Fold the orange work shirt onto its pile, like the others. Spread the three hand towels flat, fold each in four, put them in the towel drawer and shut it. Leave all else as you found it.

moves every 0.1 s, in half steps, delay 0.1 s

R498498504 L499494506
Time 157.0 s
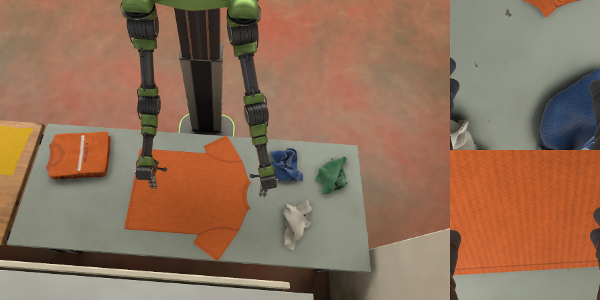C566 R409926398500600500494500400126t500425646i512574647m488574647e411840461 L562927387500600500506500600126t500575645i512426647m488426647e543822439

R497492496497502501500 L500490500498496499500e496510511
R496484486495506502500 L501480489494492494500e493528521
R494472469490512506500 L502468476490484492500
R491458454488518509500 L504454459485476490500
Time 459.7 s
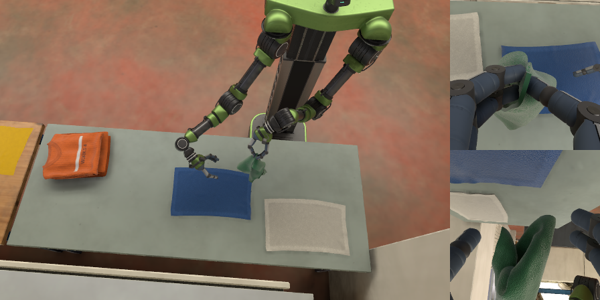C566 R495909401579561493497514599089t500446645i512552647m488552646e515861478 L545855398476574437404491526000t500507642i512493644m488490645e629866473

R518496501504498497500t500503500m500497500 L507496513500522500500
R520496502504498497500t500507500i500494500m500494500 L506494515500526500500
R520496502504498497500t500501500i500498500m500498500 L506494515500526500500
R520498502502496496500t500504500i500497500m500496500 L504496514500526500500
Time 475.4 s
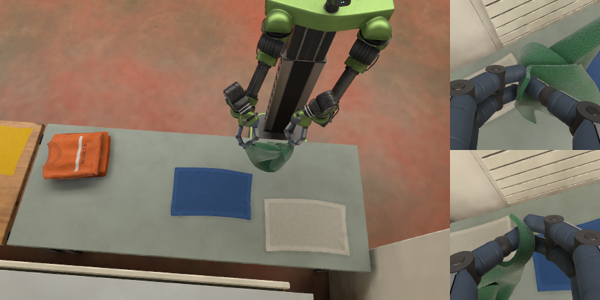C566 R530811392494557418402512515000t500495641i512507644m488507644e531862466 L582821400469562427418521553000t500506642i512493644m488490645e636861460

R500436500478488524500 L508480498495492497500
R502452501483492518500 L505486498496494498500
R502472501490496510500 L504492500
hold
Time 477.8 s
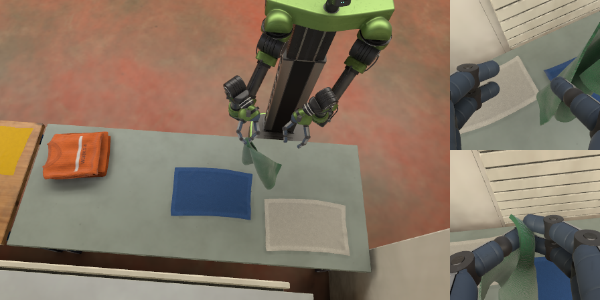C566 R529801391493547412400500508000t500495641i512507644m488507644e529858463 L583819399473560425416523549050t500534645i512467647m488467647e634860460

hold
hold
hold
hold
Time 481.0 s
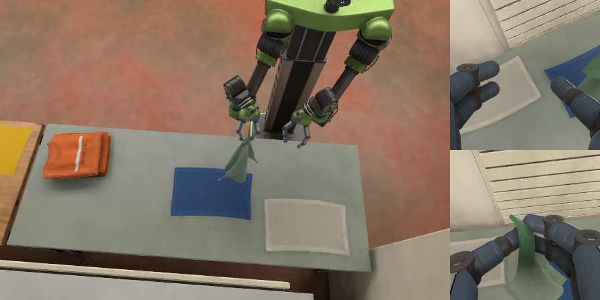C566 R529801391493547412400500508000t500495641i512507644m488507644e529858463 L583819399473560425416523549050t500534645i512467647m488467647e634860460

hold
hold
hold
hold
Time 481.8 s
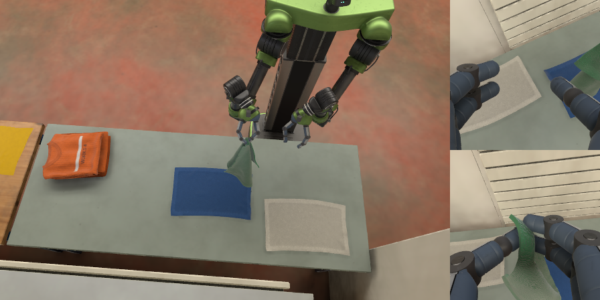C566 R529801391493547412400500508000t500495641i512507644m488507644e529858463 L583819399473560425416523549050t500534645i512467647m488467647e634860460

hold
hold
hold
hold
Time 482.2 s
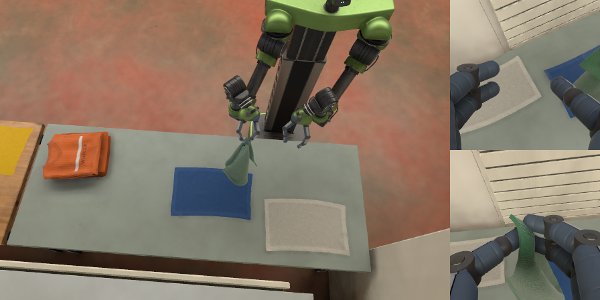C566 R529801391493547412400500508000t500495641i512507644m488507644e529858463 L583819399473560425416523549050t500534645i512467647m488467647e634860460

hold
hold
hold
hold
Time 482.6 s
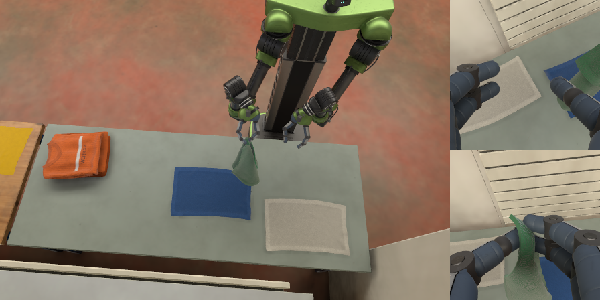C566 R529801391493547412400500508000t500495641i512507644m488507644e529858463 L583819399473560425416523549050t500534645i512467647m488467647e634860460

hold
hold
hold
hold
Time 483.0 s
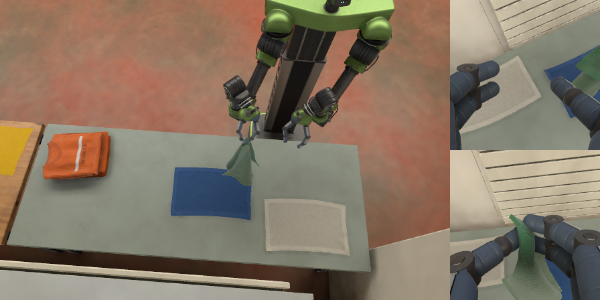C566 R529801391493547412400500508000t500495641i512507644m488507644e529858463 L583819399473560425416523549050t500534645i512467647m488467647e634860460

hold
hold
hold
hold
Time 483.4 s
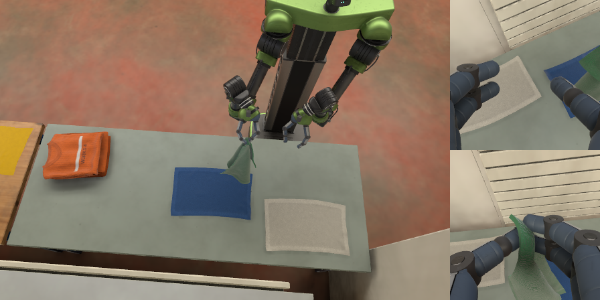C566 R529801391493547412400500508000t500495641i512507644m488507644e529858463 L583819399473560425416523549050t500534645i512467647m488467647e634860460

hold
hold
hold
hold
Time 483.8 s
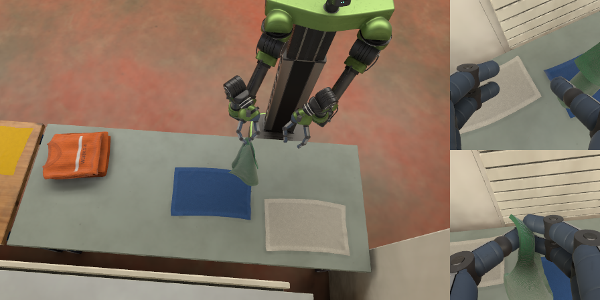C566 R529801391493547412400500508000t500495641i512507644m488507644e529858463 L583819399473560425416523549050t500534645i512467647m488467647e634860460

hold
hold
hold
hold
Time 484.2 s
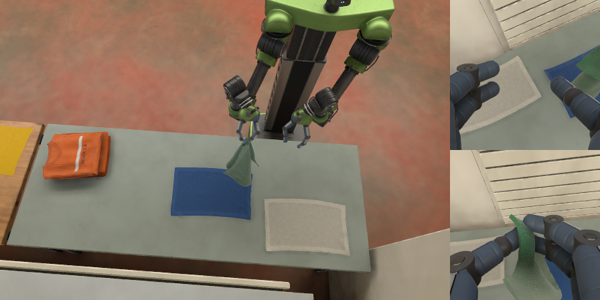C566 R529801391493547412400500508000t500495641i512507644m488507644e529858463 L583819399473560425416523549050t500534645i512467647m488467647e634860460

hold
hold
hold
hold
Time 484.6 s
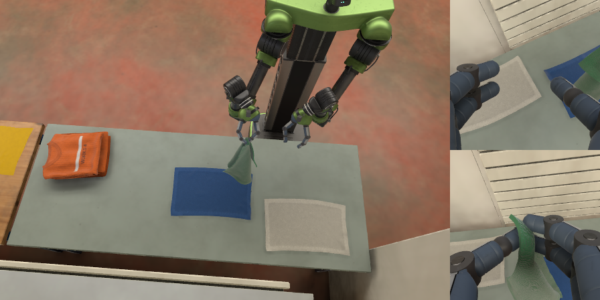C566 R529801391493547412400500508000t500495641i512507644m488507644e529858463 L583819399473560425416523549050t500534645i512467647m488467647e634860460

hold
hold
hold
hold
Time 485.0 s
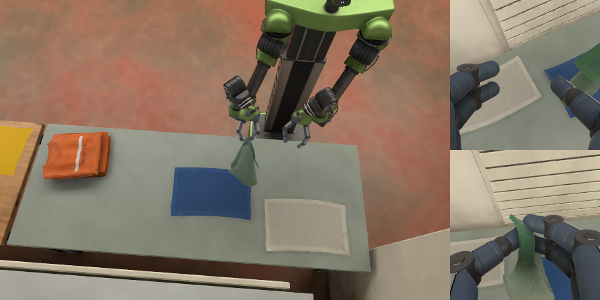C566 R529801391493547412400500508000t500495641i512507644m488507644e529858463 L583819399473560425416523549050t500534645i512467647m488467647e634860460

hold
hold
hold
hold
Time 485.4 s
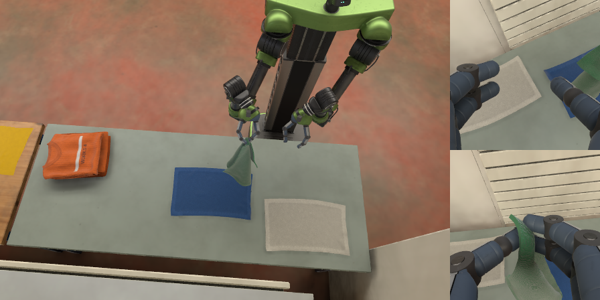C566 R529801391493547412400500508000t500495641i512507644m488507644e529858463 L583819399473560425416523549050t500534645i512467647m488467647e634860460

hold
hold
hold
hold
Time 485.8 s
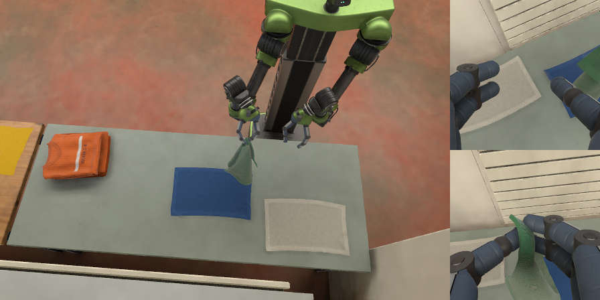C566 R529801391493547412400500508000t500495641i512507644m488507644e529858463 L583819399473560425416523549050t500534645i512467647m488467647e634860460

hold
hold
hold
hold
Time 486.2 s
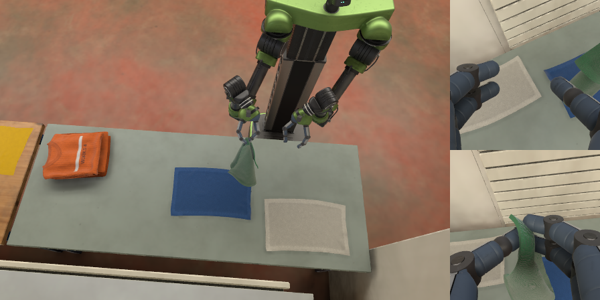C566 R529801391493547412400500508000t500495641i512507644m488507644e529858463 L583819399473560425416523549050t500534645i512467647m488467647e634860460

hold
hold
hold
hold
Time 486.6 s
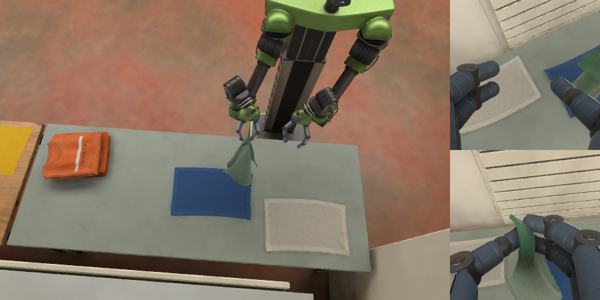C566 R529801391493547412400500508000t500495641i512507644m488507644e529858463 L583819399473560425416523549050t500534645i512467647m488467647e634860460

hold
hold
hold
hold
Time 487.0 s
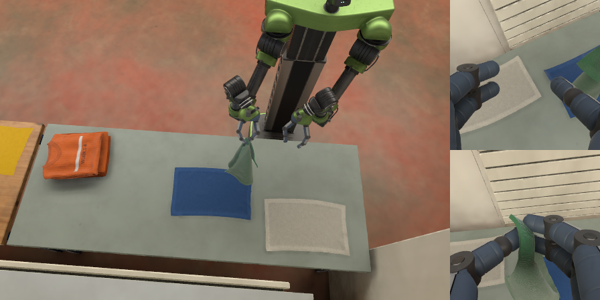C566 R529801391493547412400500508000t500495641i512507644m488507644e529858463 L583819399473560425416523549050t500534645i512467647m488467647e634860460

hold
hold
hold
hold
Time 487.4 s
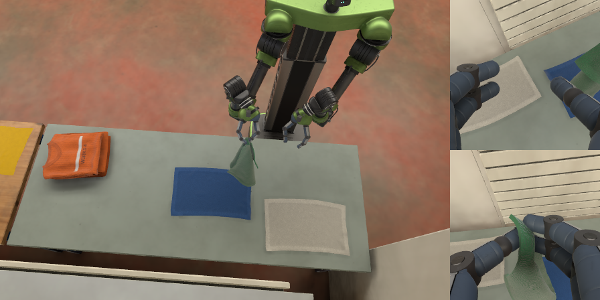C566 R529801391493547412400500508000t500495641i512507644m488507644e529858463 L583819399473560425416523549050t500534645i512467647m488467647e634860460

hold
hold
hold
hold
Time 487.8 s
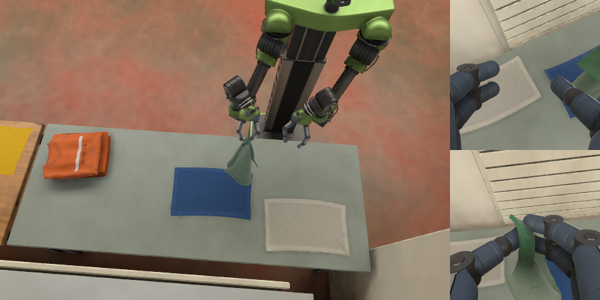C566 R529801391493547412400500508000t500495641i512507644m488507644e529858463 L583819399473560425416523549050t500534645i512467647m488467647e634860460

hold
hold
hold
hold
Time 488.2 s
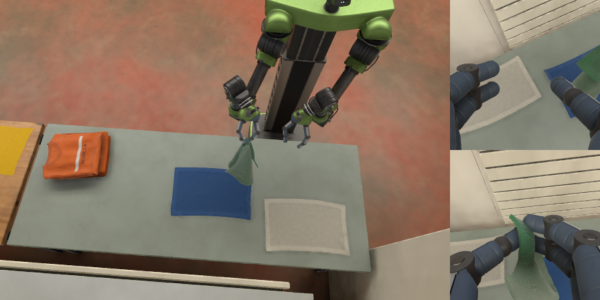C566 R529801391493547412400500508000t500495641i512507644m488507644e529858463 L583819399473560425416523549050t500534645i512467647m488467647e634860460

hold
hold
hold
hold
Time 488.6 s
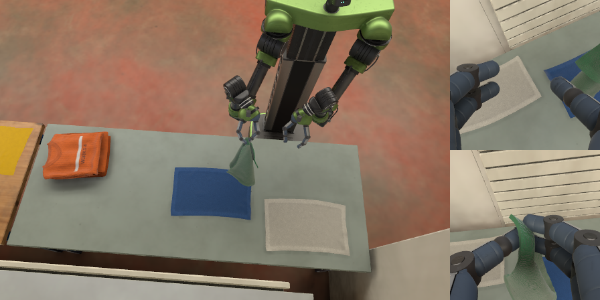C566 R529801391493547412400500508000t500495641i512507644m488507644e529858463 L583819399473560425416523549050t500534645i512467647m488467647e634860460

hold
hold
hold
hold
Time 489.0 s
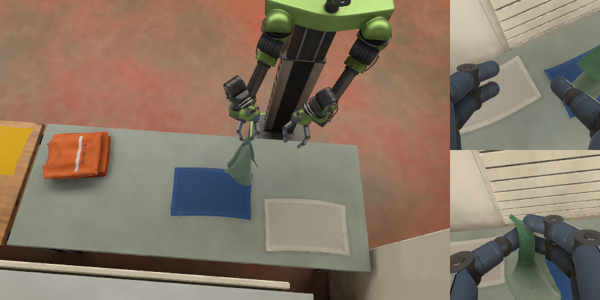C566 R529801391493547412400500508000t500495641i512507644m488507644e529858463 L583819399473560425416523549050t500534645i512467647m488467647e634860460

R505498503499498502500 L506500501494504499500
R508498502499496502500 L510504503486510497500
R510498503498494499500 L514510503476516494500
R512498502498492499500 L517514502470522493500
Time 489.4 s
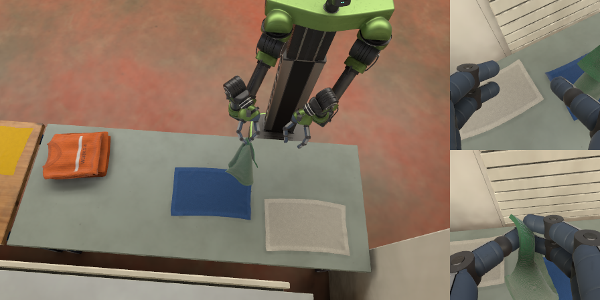C566 R530801391494546412400500506000t500495641i512507644m488507644e529858463 L584819399470555422419528551050t500534645i512467647m488467647e636862461

R512498502498492499500 L520514502465524492500
R512498502497490501500 L521514500464524492500
R512500502496490498500 L520514502465524490500
R512500502496490498500 L519514499463524489500
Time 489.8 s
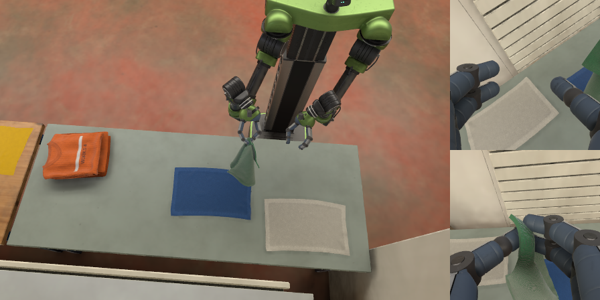C566 R532801391500545411400501501000t500495641i512507644m488507644e528858463 L587822399460539417429544555050t500534645i512467647m488467647e643869467

R512500502496490498500 L518516501463526489500
R513498500497490501500 L520516502462526491500
R515498501497490501500 L521516500464524492500
R515498501497490501500 L521516500464524492500
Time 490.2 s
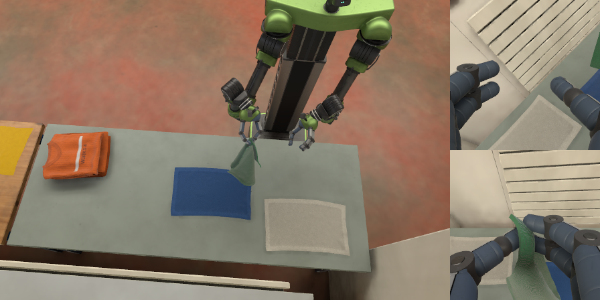C566 R534801391505543410400501495000t500495641i512507644m488507644e528859464 L589824398449523417441561553050t500534645i512467647m488467647e651875473

R514500503496490498500 L521516500463522489500
R512500502496492498500 L521514500463522489500
R512500502498492499500 L519514499463522489500
R512498502498490499500 L519514499463522489500
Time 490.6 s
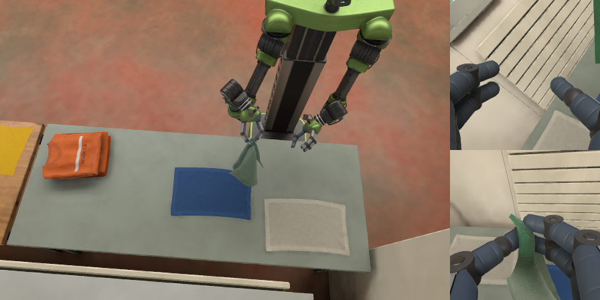C566 R536802391511542410401502489000t500495641i512507644m488507644e529859465 L592827398439508422452575545050t500534645i512467647m488467647e658879478

R513500500498490499500 L519516499461522488500
R513500500496490500500 L520514497460522490500
R515500501496490500500 L520514497461522488500
R514498503496490500500 L521514500463522489500
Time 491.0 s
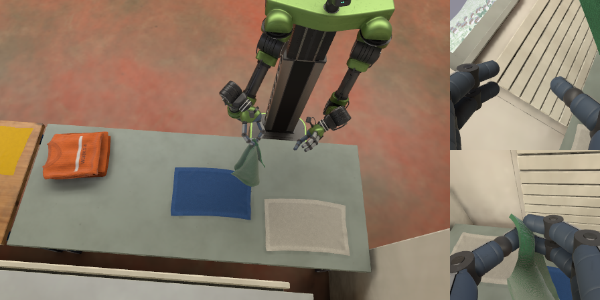C566 R538802391517540410402502483000t500495641i512507644m488507644e529860465 L595830397428495430464588531050t500534645i512467647m488467647e663882483

R514498503498490499500 L519514499463520489500
R512498502498490499500 L519516499461520488500
R513498500498490499500 L520514497461520488500
R513500500498490499500 L520514497461520488500
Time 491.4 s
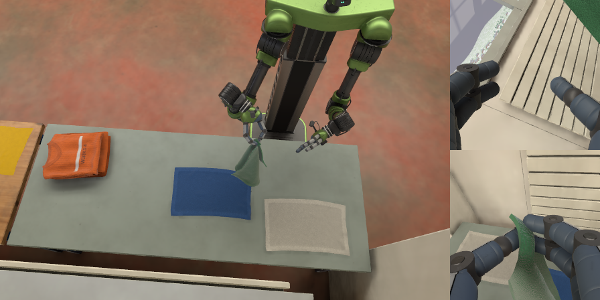C566 R540802391522539411403502477000t500495641i512507644m488507644e529860465 L598832397419485443473595513050t500534645i512467647m488467647e667883486

R513500500496490500500 L519514499462520486500
R512500502496490500500 L519514499462520486500
R512498502496492498500 L519512499460518485500
R512498502498490499500 L518512496460518485500
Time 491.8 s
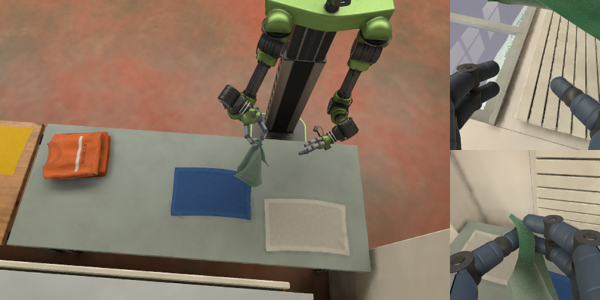C566 R542802390528537411404502471000t500495641i512507644m488507644e529860465 L600835396412481457482598493050t500534645i512467647m488467647e669883486

R512500502498490499500 L518512496460518485500
R513500500497490501500 L518512496462518486500
R515500501496490500500 L519514499462518486500
R515498501496490500500 L519512499460516485500
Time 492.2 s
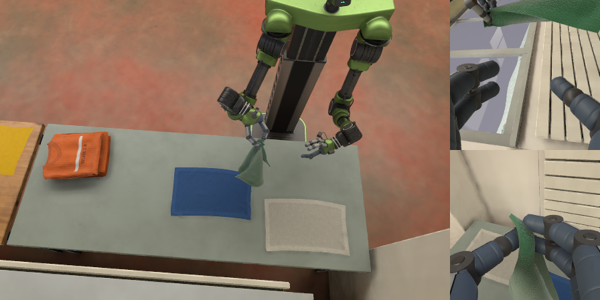C566 R544803390533535412406502465000t500495641i512507644m488507644e530860465 L603837396406480473489595471050t500534645i512467647m488467647e670883485

R514498503498490499500 L517512498460516485500
R512498502498490499500 L513512498461516483500
R512500502498490499500 L510510499461516483500
R512500502496490498500 L507510499461516483500
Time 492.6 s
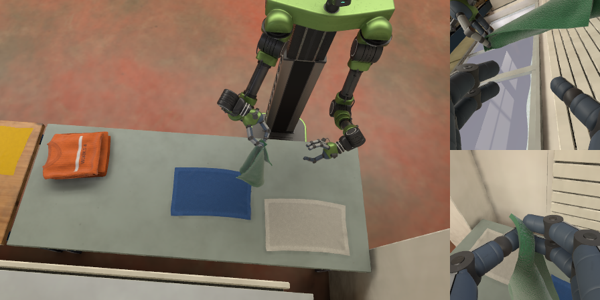C566 R547803390539534414409502459000t500495641i512507644m488507644e530860465 L605840395402485487494586449050t500534645i512467647m488467647e671882482

R512500502496490498500 L504512500461514483500
R513500500496492500500 L503512499461514483500
R513500500497490501500 L503510499461514483500
R513500500498490499500 L503510499461514483500
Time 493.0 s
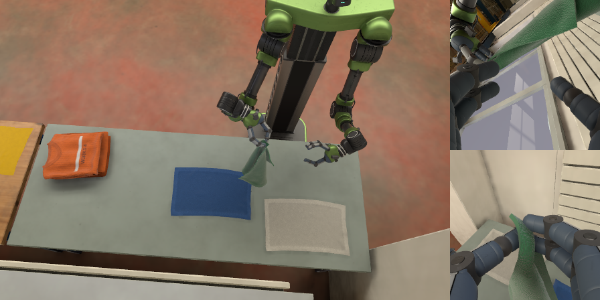C566 R549803390544532416411502454000t500495641i512507644m488507644e531861465 L606842395400493499496572431050t500534645i512467647m488467647e671881479

R512498502498490499500 L503510499460514481500
R512498502496490498500 L502510501460512481500
R512498502496490500500 L502510501460512481500
R512500502497490501500 L502510501462512482500
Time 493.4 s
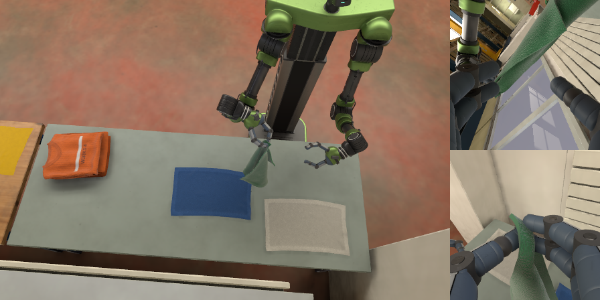C566 R551803390549530418414502449000t500495641i512507644m488507644e531860465 L606844395400506507497553415050t500534645i512467647m488467647e671880477

R512500502497490501500 L500510500460512481500
R513500500498492499500 L500510500461512479500
R513498500496492498500 L500510500461512479500
R513498500496490498500 L502510501461510479500
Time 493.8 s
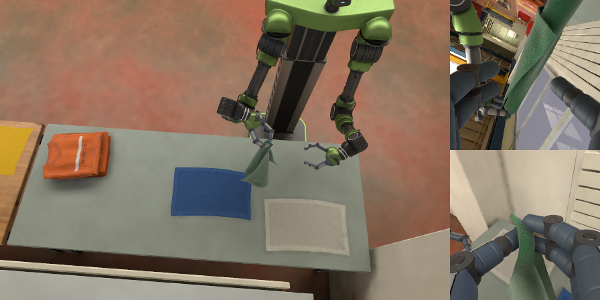C566 R553803389554528421417501444000t500495641i512507644m488507644e532860464 L606847395403521512495532405050t500534645i512467647m488467647e670879475

R512498502498490499500 L501510503461510479500
R512500502497490501500 L501510503461510479500
R512500502497490501500 L501510503462510477500
R513500500496490498500 L502510501464508478500
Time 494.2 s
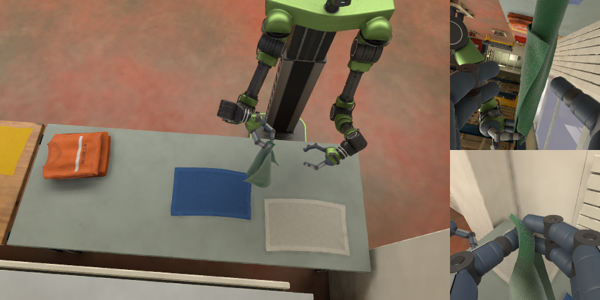C566 R555804389559527424421500439000t500495641i512507644m488507644e532860463 L606849395407536511492509401050t500534645i512467647m488467647e669879475

R512498502498492499500 L501506503469508481500
R510498503498494499500 L501506503476506485500
L501502503486504492500
hold
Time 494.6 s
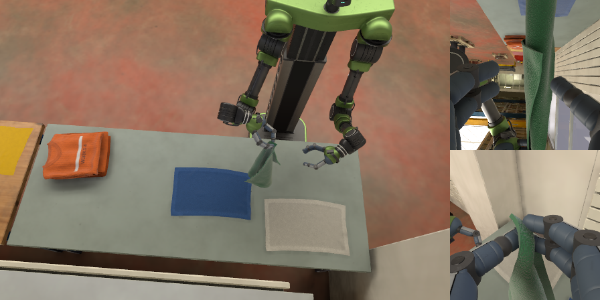C566 R556804389562526426423500436000t500494641i512507644m488507644e532860463 L606851394412547508488494401050t500534645i512467647m488467647e669879475

hold
hold
hold
hold
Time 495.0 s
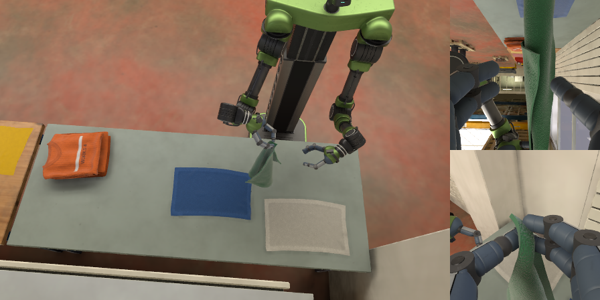C566 R556804389562526426424500436000t500494641i512507644m488507644e532860463 L606851394412547508488494401050t500534645i512467647m488467647e669879475

hold
hold
hold
hold
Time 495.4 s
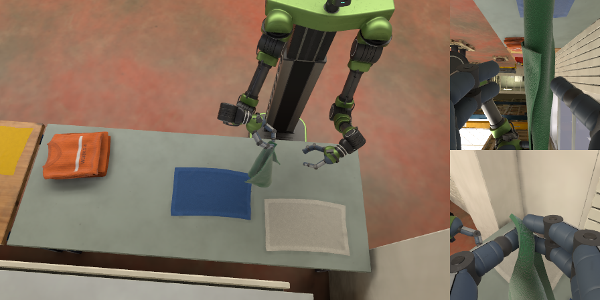C566 R556804389562526426424500436000t500494641i512507644m488507644e532860463 L606851394412547508488494401050t500534645i512467647m488467647e669879475

hold
hold
hold
hold
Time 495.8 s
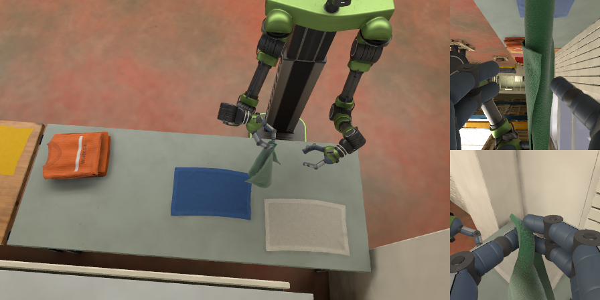C566 R556804389562526426424500436000t500494641i512507644m488507644e532860463 L606851394412547508488494401050t500534645i512467647m488467647e669879475

hold
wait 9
L492500498500506500500t500499500i500501500m500501500
L481502492502514501500
L465502485504524502500t500495499i500504499m500504499
